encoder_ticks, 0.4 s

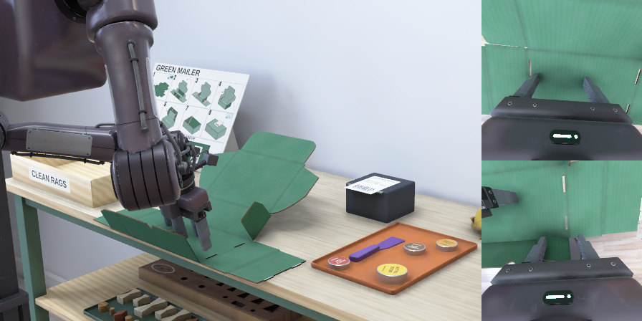R joints -16 27 -43 114 10 -73 40, 309 -96 49, 26 2 -96, -1 -100 -2, 62. L joints -5 6 -37 91 20 -71 17, 407 51 17, 25 0 -97, -1 -100 0, 90. Torso joints 933. Base. Camera -668 -1229 631, 68 68 -27, 70 -71 -4
1864,2355,1563,3345,2163,1220,2502,62,1994,2119,1629,3089,2276,1240,2241,90,933,0,0,2048

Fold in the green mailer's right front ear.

1847,2489,1539,3409,2235,1298,2522,52,1992,2114,1629,3072,2272,1248,2241,90,931,0,1,2049
